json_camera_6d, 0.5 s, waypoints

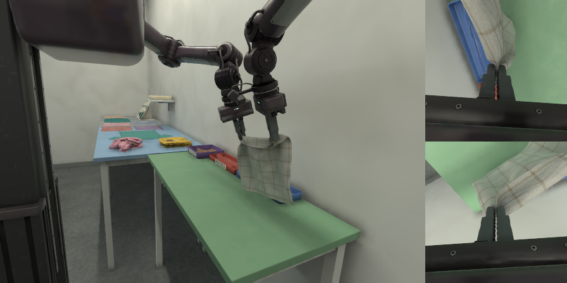R 176 -16 622, 28 90 33, -10 -32 94, 3. L 105 -20 781, 28 90 34, -95 30 -3, 3. Base. Camera 365, 3 -98 -21
{"right": {"position": [0.176, -0.016, 0.622], "rotation": [-0.956, 0.295, -0.004, -0.102, -0.318, 0.943], "gripper": 0.003}, "left": {"position": [0.105, -0.020, 0.781], "rotation": [0.134, 0.313, -0.940, -0.952, 0.305, -0.034], "gripper": 0.003}, "base": [0.000, 0.000, 0.000]}

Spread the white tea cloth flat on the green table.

{"right": {"position": [0.176, -0.017, 0.623], "rotation": [-0.955, 0.295, -0.004, -0.102, -0.318, 0.943], "gripper": 0.005}, "left": {"position": [0.104, -0.020, 0.782], "rotation": [0.134, 0.311, -0.941, -0.951, 0.306, -0.034], "gripper": 0.005}, "base": [0.000, 0.113, -0.002]}
